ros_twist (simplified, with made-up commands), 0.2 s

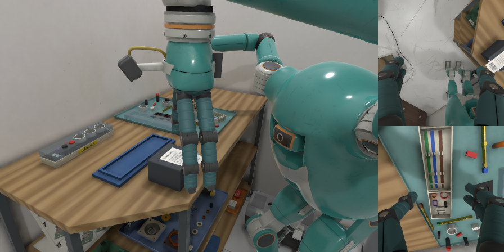R 266 -525 104, 0 0 -100, 82 58 0, 86, tips 0 -53 146, 12 51 147, -12 51 147. L 522 263 288, 0 0 -100, 0 -100 0, 126, tips 0 75 145, 12 -74 147, -12 -74 147. Base. Camera 593 555 462, -22 -88 -42, -97 23 3

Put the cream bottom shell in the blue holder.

right_twist: {linear: {x: -0.035, y: -0.060, z: -0.064}, angular: {x: -0.03, y: 0.03, z: -0.06}}
right_gripper: {position: 0.086}
right_thumb: {thumb_x: 0.000, thumb_y: 0.000, thumb_z: 0.000}
right_index: {index_x: 0.000, index_y: 0.000, index_z: 0.000}
right_middle: {middle_x: 0.000, middle_y: 0.000, middle_z: 0.000}
left_twist: {linear: {x: 0.000, y: 0.000, z: 0.000}, angular: {x: 0.00, y: 0.00, z: 0.00}}
left_gripper: {position: 0.126}
left_thumb: {thumb_x: 0.000, thumb_y: 0.000, thumb_z: 0.000}
left_index: {index_x: 0.000, index_y: 0.000, index_z: 0.000}
left_middle: {middle_x: 0.000, middle_y: 0.000, middle_z: 0.000}
cmd_vel: {linear: {x: 0.000, y: 0.000}, angular: {z: 0.00}}
